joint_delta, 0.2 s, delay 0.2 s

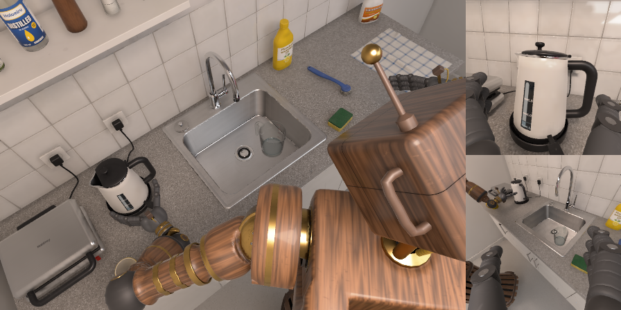R joints 38 13 89 83 -105 35, 599 -116 1278, 0 91 -42, 100 0 0, 126, tips 0 -75 145, 23 74 146, 0 74 147, -23 74 147. L joints -56 59 97 116 80 55, 268 719 1066, 58 80 12, 81 -59 0, 126, tips 0 90 136, 23 -88 138, 0 -88 138, -23 -88 137. Torso joints 937. Camera -159 215 2133, 51 15 -85, 15 -99 -8

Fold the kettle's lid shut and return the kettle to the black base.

Rt500500500i500500500m500499500r500500500 L501500497500498502500t500499500i500500500m500499500r500500500
